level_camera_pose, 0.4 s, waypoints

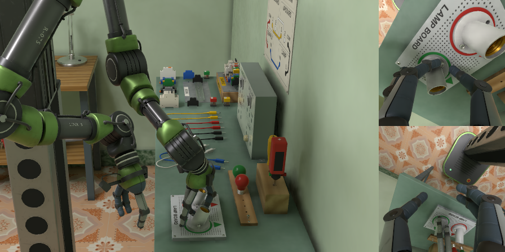R -137 791 1145, 0 100 0, -62 0 78, 56, tips 0 -37 145, 12 36 146, -12 36 147. L 40 863 1276, -2 100 -3, 74 4 68, 48, tips 0 23 146, 12 -10 147, -12 -74 147. Base. Camera 906, 1 42 91, 100 -1 0
R466698536500600500438500578056t500500500i500500500m500500500 L510716569498600497574504568048t500500500i500500500m500500500 B500500500

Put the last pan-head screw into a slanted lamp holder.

L514702570498600497579504561038t500495500i500494499m500516500
